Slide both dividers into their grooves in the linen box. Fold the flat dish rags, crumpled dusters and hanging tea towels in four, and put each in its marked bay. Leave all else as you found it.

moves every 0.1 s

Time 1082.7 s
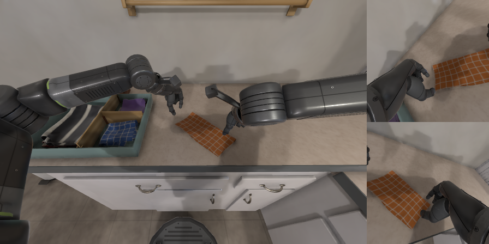C544 R541585328487598512550496587021t515522624i516572626m506544574r490541566l479539559e610522283 L494584355514599496451504413021t515478624i515428625m507457574r490460566l478461560e403547302 E500542

hold
R500498499500500500500
hold
hold
hold
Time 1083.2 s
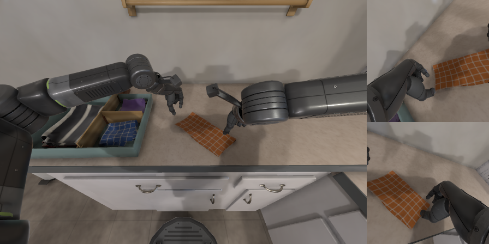C544 R541584328487598512549496587021t515522624i516572626m506544574r490541566l479539559e611522283 L494584355514599496451504413021t515478624i515428625m507457574r490460566l478461560e404547302 E500542

L500499499
R498499499
L499499499
hold
hold
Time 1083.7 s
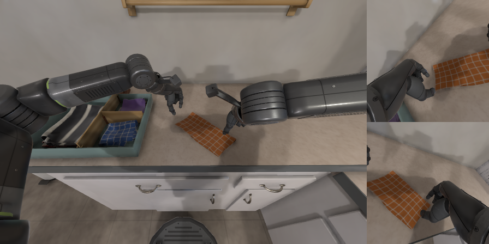C544 R541584328487598512549496587021t515522624i516572626m506544574r490541566l479539559e611522283 L494584355514599496451504413021t515478624i515428625m507457574r490460566l478461560e404547302 E500542

hold
L494496496500501501500
L486492493500503502500t500498500i500501500
R499499499 L477487489500505502500t500499500
L472486486499507502500t500499500i500502500
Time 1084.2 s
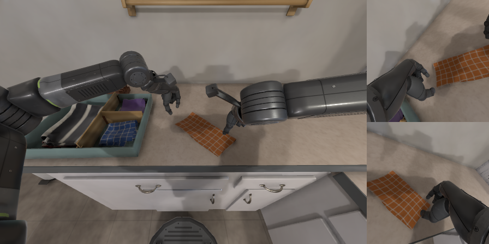C544 R541584328487598512549496587021t515522624i516572626m506544574r490541566l479539559e610522283 L490582353512599496448503415020t515477624i515428625m507457574r490460566l478461560e400546300 E500542

L467486484499508502500t500495499i500504499r500500499
L464488483499509503500t500499500i500502500r500501500
L463489483500510502500t500495499i500504499r500500499
L463493483500510502500t500501500i500500501r500500501e475501475
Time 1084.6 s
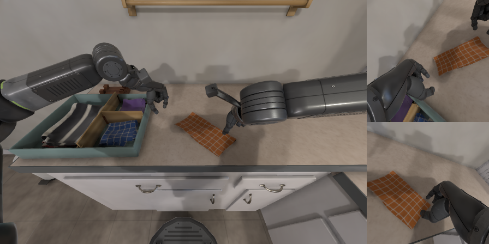C544 R541584328487598512549496587021t515522624i516572626m506544574r490541566l479539559e610522283 L478578347509599494440501420016t515475624i515431625m507457574r490460566l478461560e390547293 E500542

L462496483500510501500
L462499482499510501500
L463502482499511500500
L463504483499511500500
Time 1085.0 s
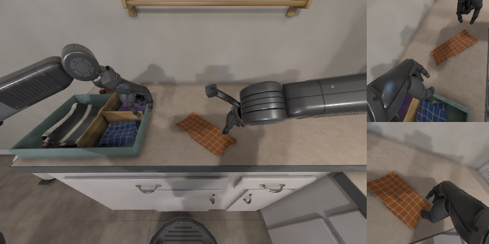C544 R541584328487598512549496587021t515522624i516572626m506544574r490541566l479539559e611522283 L462578340507600493428500431017t515475624i515430626m507457574r490460566l478461560e381549282 E500542

L462506483500511500500
L462508483500511500500
L464509484500511500500
L468511485499510500500
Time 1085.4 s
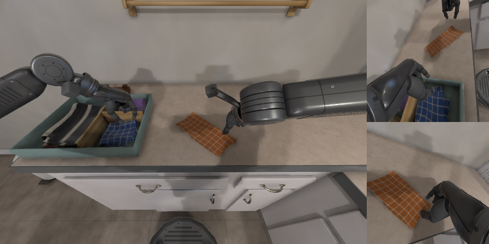C544 R541584328487598512549496587021t515522624i516572626m506544574r490541566l479539559e611522284 L447581334506600492419500442017t515475624i515430626m507457574r490460566l478461560e373554271 E500542

L474510488499508500500
L481508491500506500500
L489504495
L496501498500502501500
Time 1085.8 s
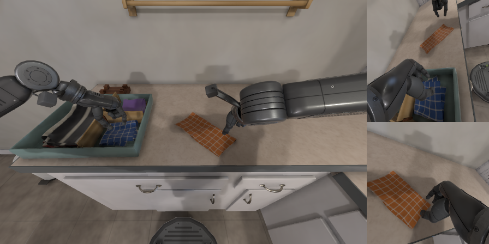C544 R541584328487598512549496587021t515522624i516572626m506544574r490541566l479539559e611522284 L439584331505599491414500449017t515475624i515430626m507457574r490460566l478461560e370556265 E500542

hold
L502499500
hold
hold
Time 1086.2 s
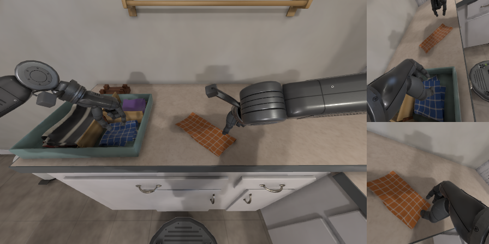C544 R541584328487598512549496587021t515522624i516572626m506544574r490541566l479539559e611522284 L439584330504599491413499450017t515475624i515430626m507457574r490460566l478461560e370556265 E500542

hold
L502499500
hold
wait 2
L499499499501502500500
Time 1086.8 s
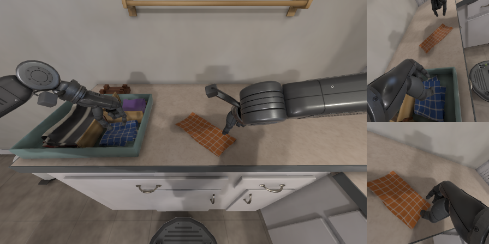C544 R541584328487598512549496587021t515522624i516572626m506544574r490541566l479539559e611522284 L439584331504599491413499450017t515475624i515430626m507457574r490460566l478461560e370556265 E500542

L498499498502505500500
L497500497502509501500
L497501497503512501500e501498502
L496503497503514501500
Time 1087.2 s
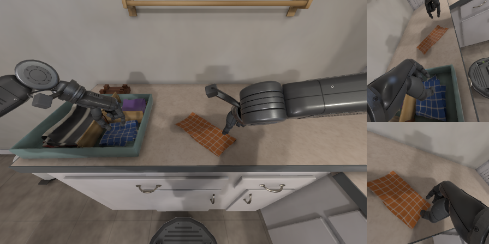C544 R541584328487598512549496587021t515522624i516572626m506544574r490541566l479539559e611522284 L438585330503600493409500459017t515475624i515430626m507457574r490460566l478461560e370556265 E500542

L495504497503515501500
L495506497503515501500
L496507497503515501500
L496508498503514500500
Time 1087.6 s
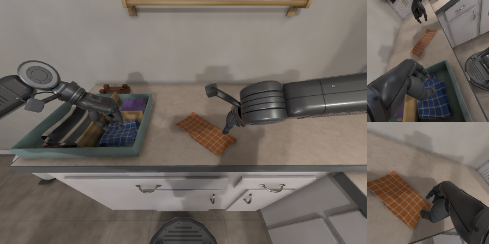C544 R541584328487598512549496587021t515522624i516572626m506544574r490541566l479539559e611522283 L436587329501600497402500478017t515475624i515430626m507457574r490460566l478461560e371556266 E500542

L496509497502514500500
L496510498502513500500
L497511498501513501500
L497513498501512501500
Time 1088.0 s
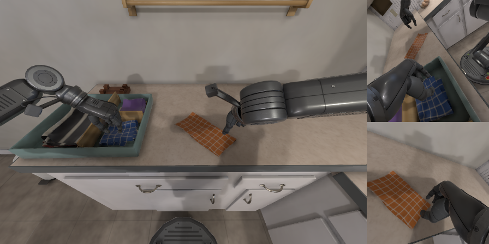C544 R541584328487598512549496587021t515522624i516572626m506544574r490541566l479539559e611522283 L434591329501600500400501496017t515475624i515430626m507457574r490460566l478461560e371558267 E500542

L497516498500512500500
L497521497500511500500
L498523498500510500500
L499522498500508500500
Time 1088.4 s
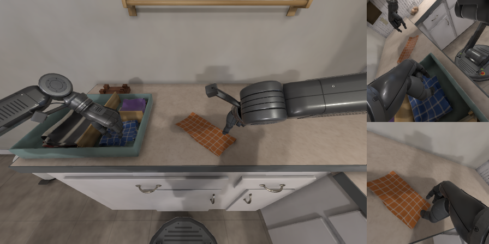C544 R541584328487598512549496587021t515522624i516572626m506544574r490541566l479539559e611522283 L433598328500600500400500509017t515475624i515430626m507457574r490460566l478461560e372561268 E500542

L499517499500506500500e501501502
L500509499e501498502
Le500499500
hold
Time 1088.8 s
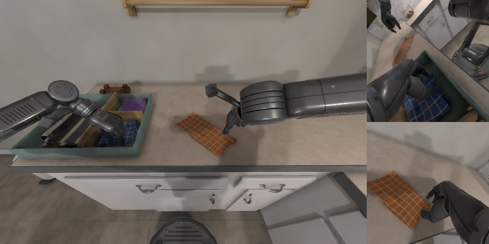C544 R541584328487598512549496587021t515522624i516572626m506544574r490541566l479539559e611522283 L432604328501600500401501516017t515475624i515430626m507457574r490460566l478461560e372561269 E500542

R501500499
hold
L501499499
L501501499
L501502499
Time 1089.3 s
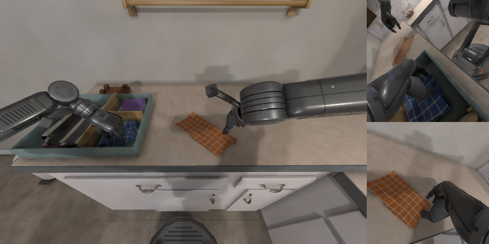C544 R541584328487598512549496587021t515522624i516572626m506544574r490541566l479539559e611522283 L432604328501600500401501516017t515475624i515430626m507457574r490460566l478461560e372561269 E500542

L500502499
L500502500
L500502500
L501503499
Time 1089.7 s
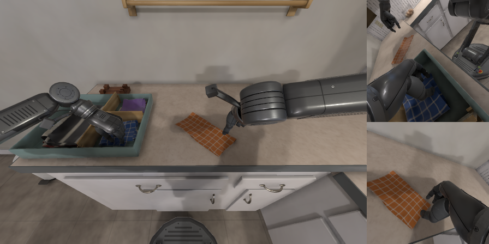C544 R541584328487598512549496587021t515522624i516572626m506544574r490541566l479539559e611522283 L432605328501600500401501516017t515475624i515430626m507457574r490460566l478461560e372562269 E500542

L501502499
L501502499
L501502499
L501503499
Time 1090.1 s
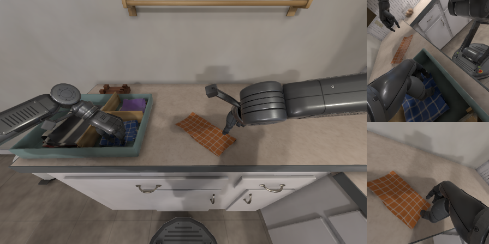C544 R541584328487598512549496587021t515522624i516572626m506544574r490541566l479539559e611522283 L432606328501600500401501516017t515475624i515430626m507457574r490460566l478461560e372562269 E500542

L501503499t501501501
hold
hold
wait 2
L500502500500501501500
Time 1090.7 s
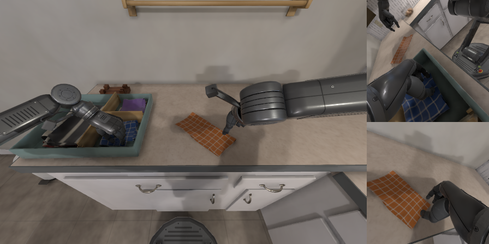C544 R541584328487598512549496587021t515522624i516572626m506544574r490541566l479539559e611522284 L432606328500600500401500516017t514476624i515430626m507457574r490460566l478461560e372562269 E500542

L500502499500501504500
L501502499500500504500
hold
hold
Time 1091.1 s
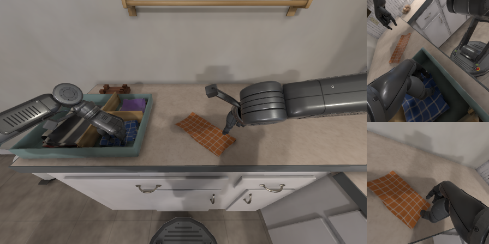C544 R541584328487598512549496587021t515522624i516572626m506544574r490541566l479539559e611522284 L432607328496600501401496516017t515475625i515431626m507457574r490460566l478461560e372562270 E500542

L500502499i500500499
hold
hold
Lt502502500
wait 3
L500501499500500501500t501497500i500501500r500500499
L500502499500500502500t501493499i501506499m500500498r500500497l501500498
L501502499500500503500t501489498i501510498m500500497
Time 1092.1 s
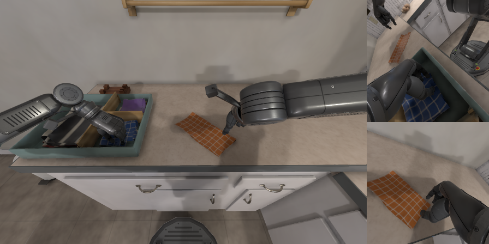C544 R541584328487598512549496587021t515522624i516572626m506544574r490541566l479539559e611522284 L432607328495600501401495516015t515474624i516432625m507457574r490460566l478461559e372562270 E500542

Li501508498m500500497r500500497l501499497
Lt500494499i500503500m500500497r500500497l501500497
Lt500499500m500500497r500500497
L501501499t499501500i499497501m500500497r500500497l500500498
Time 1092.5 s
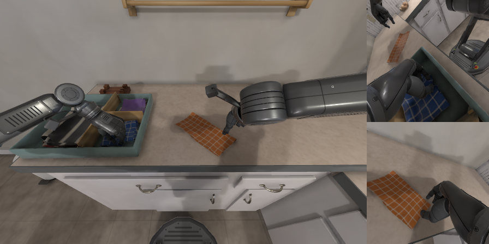C544 R541584328487598512549496587021t515522624i516572626m506544574r490541566l479539559e611522284 L432607328493600501402493516005t516467623i516439624m507457569r490460562l479461556e373562270 E500542

Lt499501501r500499498
Li499497501r500499500
Lt500502501m500500501l500500501
Lm500500502r500500502l500500502
L500502500m499500503r500500502
Lr500500502l500500502
